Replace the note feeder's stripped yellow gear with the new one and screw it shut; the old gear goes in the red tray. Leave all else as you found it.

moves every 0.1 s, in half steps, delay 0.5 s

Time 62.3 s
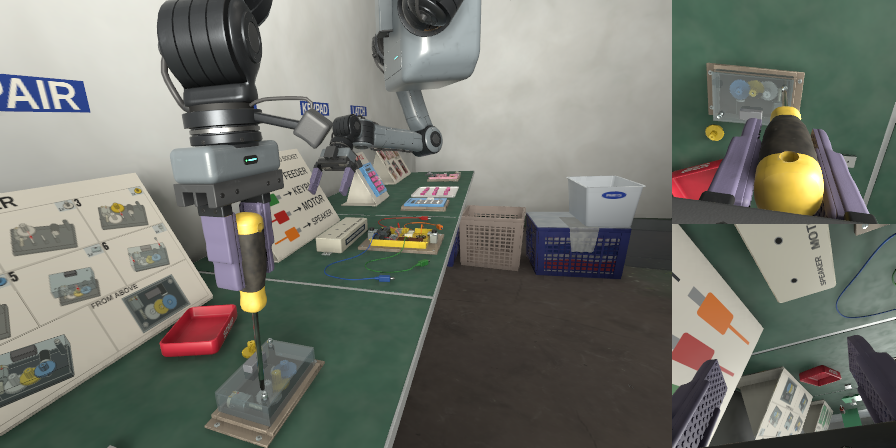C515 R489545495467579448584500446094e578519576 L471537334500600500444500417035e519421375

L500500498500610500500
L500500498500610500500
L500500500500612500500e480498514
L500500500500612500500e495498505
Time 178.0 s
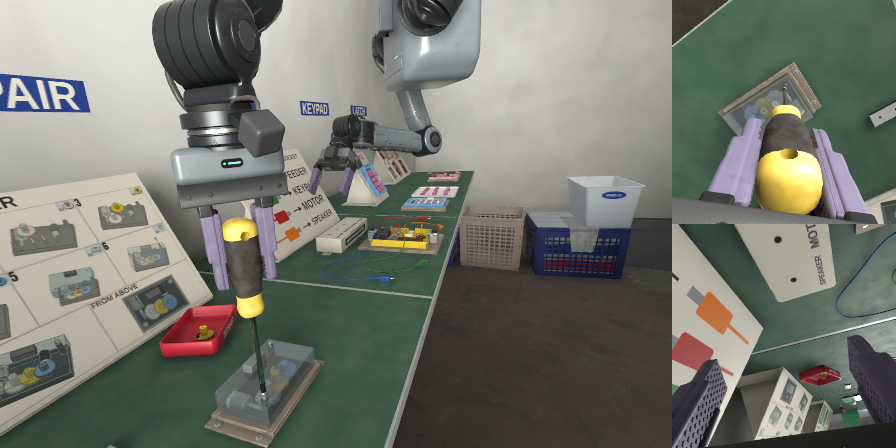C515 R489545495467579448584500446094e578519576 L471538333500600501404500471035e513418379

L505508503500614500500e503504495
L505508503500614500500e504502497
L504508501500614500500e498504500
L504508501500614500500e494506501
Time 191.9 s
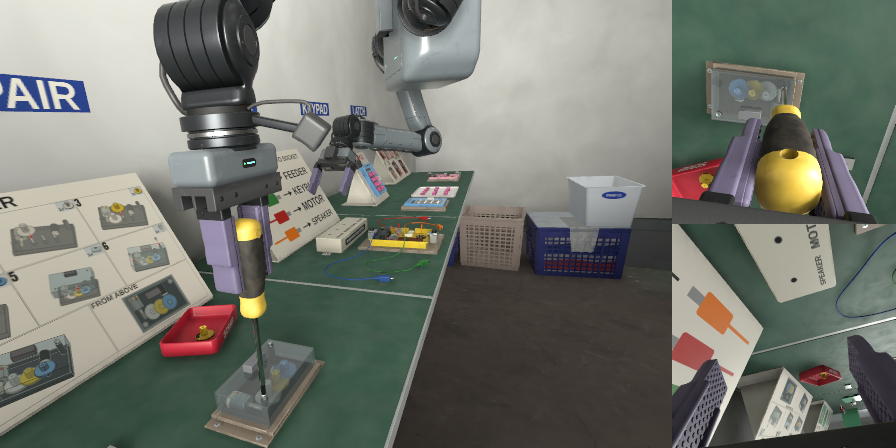C515 R489545495467579448584500446094e578519576 L471538333500600501445501416035e518421376

L500508502498614502500e478500514
L501508504500614500500e489504506
L501508504500614500500e498504500
L502508502500614500500e502504498
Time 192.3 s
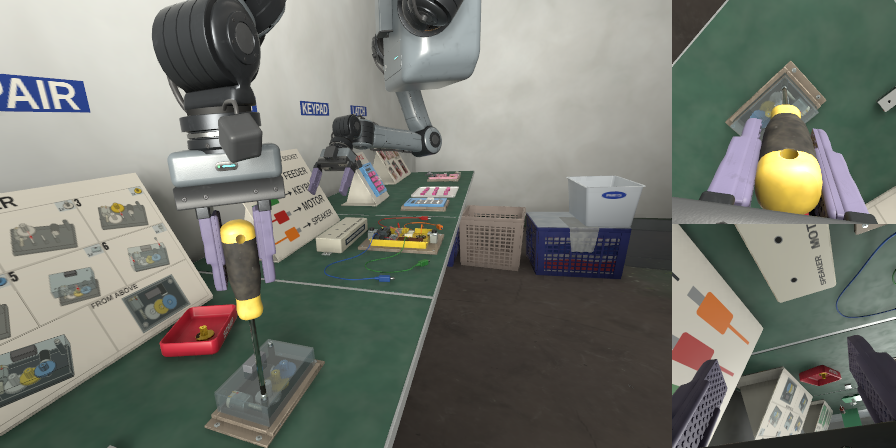C515 R489545495467579448584500446094e578519576 L471538333501600500401501488035e511418380

L502508502500612502500e503504495
L504508501500612502500e500504498
L504508501500614500500e498504500
L502508502498614500500e500504498
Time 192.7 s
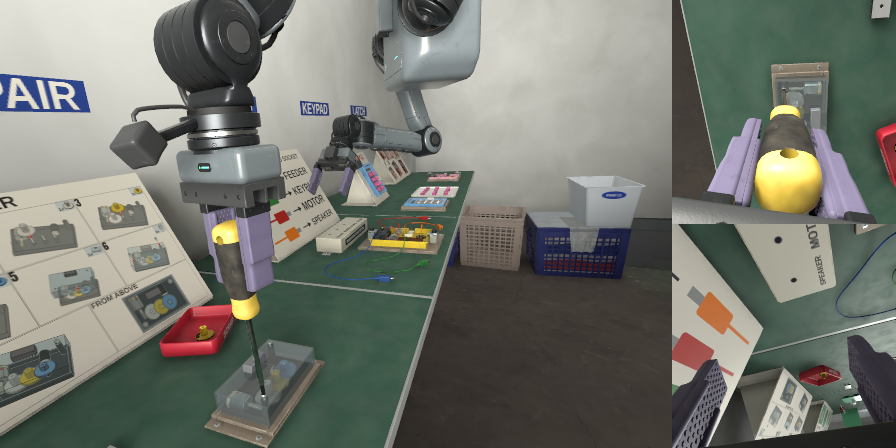C515 R489545495467579448584500446094e578519576 L471538333500600500426500568035e507417384

L502508502498614500500e503504495
L502508500498614500500e502504498
L504508499498614500500e496504501
L504508499498614500500e496504501
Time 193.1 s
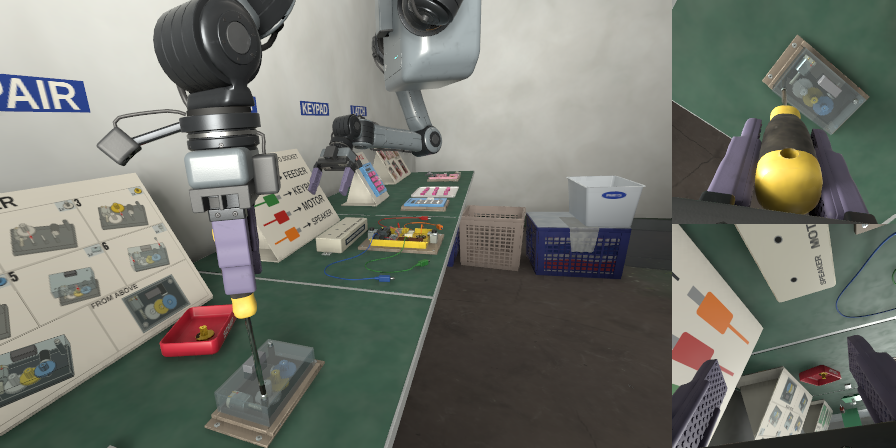C515 R489545495467579448584500446094e578519576 L471538333500600500503500600035e507417384

L502508500498614500500e489504506
L502508498498614500500e473508517
L502508498498614500500e468510522
L500506500498606500500
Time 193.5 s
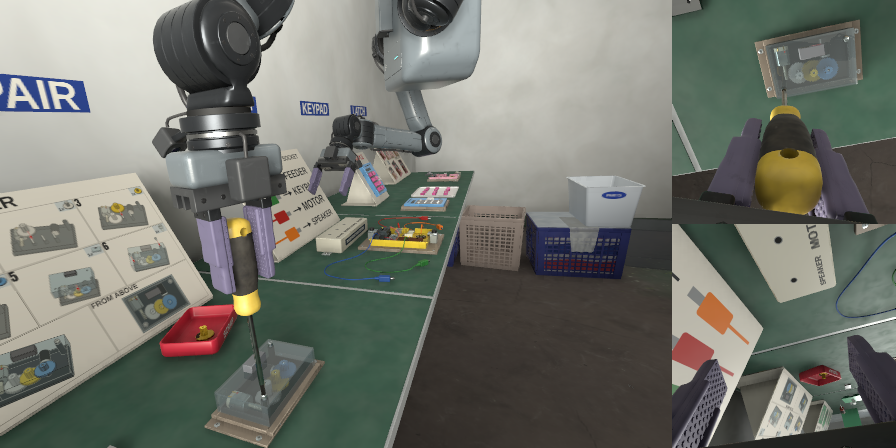C515 R489545495467579448584500446094e578519576 L471538334500600501578499562035e507417383

L500498500498566500500
L500488500498516500500
L500488500498458500500
L500494498498414500500
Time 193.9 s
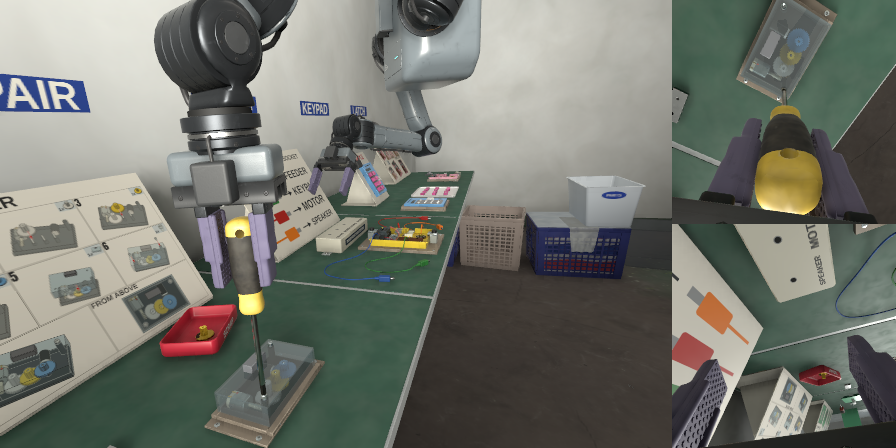C515 R489545495467579448584500446094e578519576 L471538334500600501598500481035e504417385

L502500500500396500500
L500500500500392500500
L498498500500392500500
L498498500500394502500
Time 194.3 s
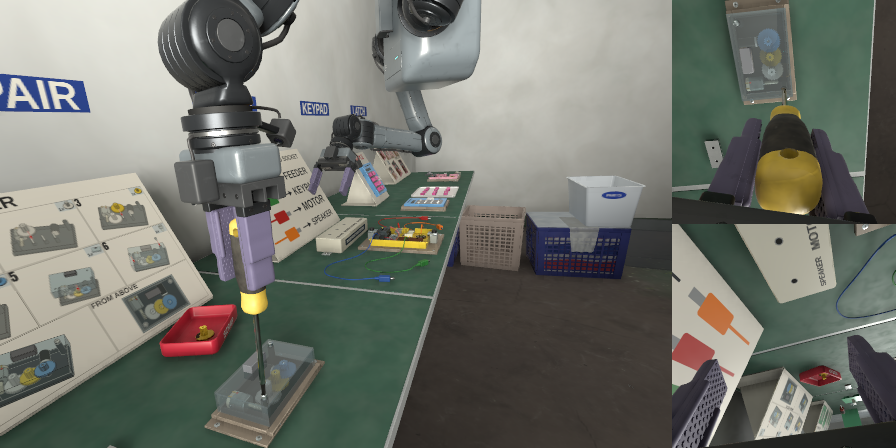C515 R489545496467579448584500446094e578519576 L471537334500600500578500437035e501417388

L500500500500394500500
L502500500500392500500
L500500500500392500500
L500500500500394500500
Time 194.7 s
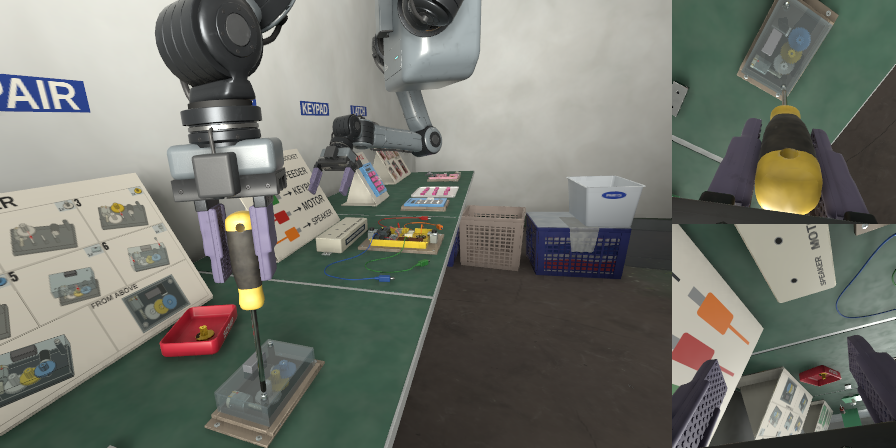C515 R489545496467579448584500446094e578519576 L471537334500600500600500506035e506416384

L500500500500394500500
L500500500500392500500
L500500498500392500500
L500500498500394500500
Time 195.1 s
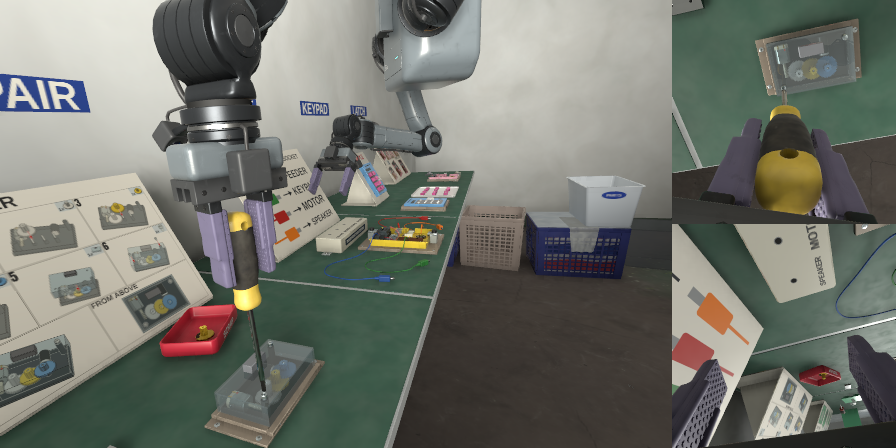C515 R489545495467579448584500446094e578519576 L471537334500600500563500577035e513416380

L500500500500394500500
L500498500500400498500
L500500500500438498500
hold
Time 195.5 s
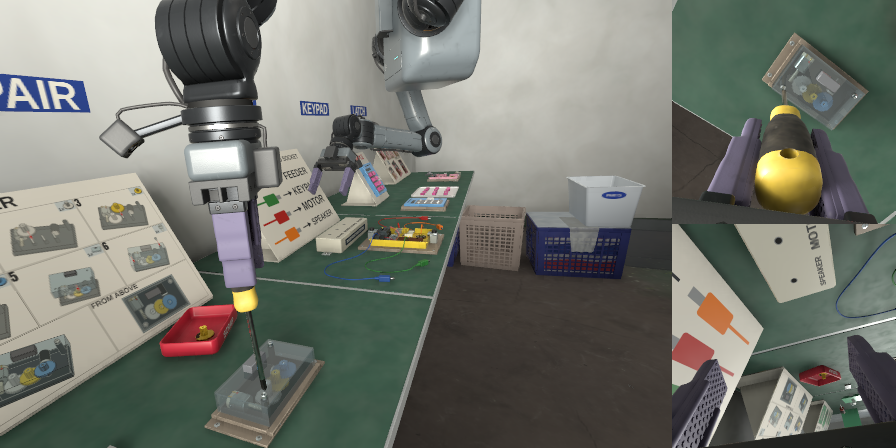C515 R489545495467579448584500446094e578519576 L471537334500600500486500599035e518420376

L500500500500498500500
hold
hold
L498500500
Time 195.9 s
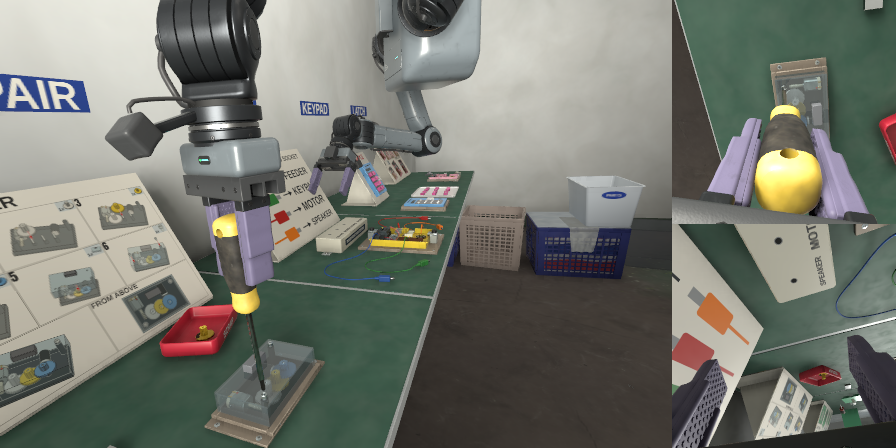C515 R489545495467579448584500446094e578519576 L471537333500600500419500559035e522424373

L496502499
L496510499
L498516500500506502500
L500512500500540500500
L500508502500578500500
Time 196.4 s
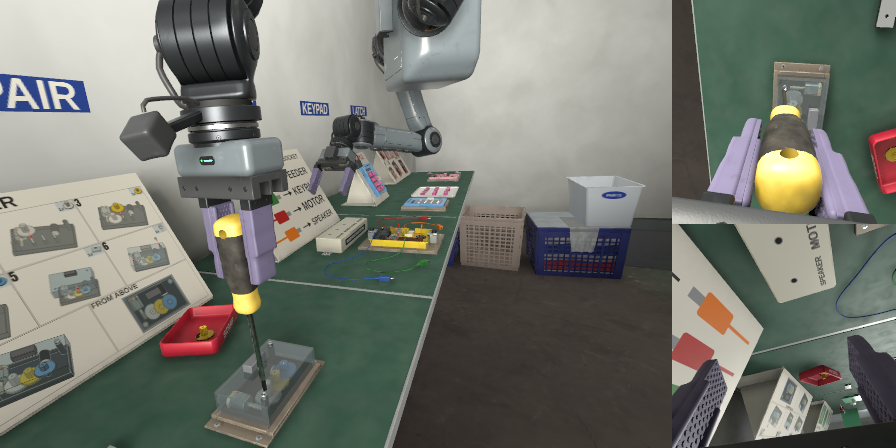C515 R489545495467579448584500446094e578519576 L471537333500600500414500551035e522424373

L501508504500596500500
L503508504500598500500
L505508503500598500500
L505508503500600500500
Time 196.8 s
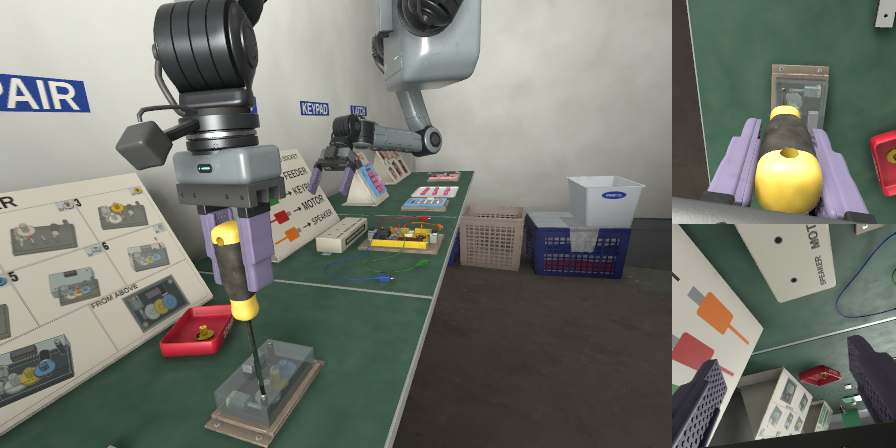C515 R489545495467579448584500446094e578519576 L471538333500600500417500556035e521425373

L504508501500600500500
L504508501498598500500
L504508501498598500500
L504508499498592498500
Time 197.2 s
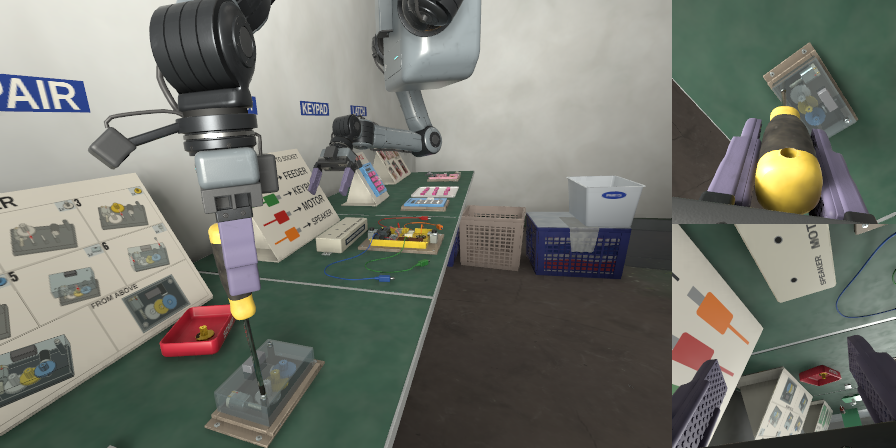C515 R489545495467579448584500446094e578519576 L470538333500600500474500596035e517422376

L504508499496558499500
L504508499496522501500
hold
L504508497
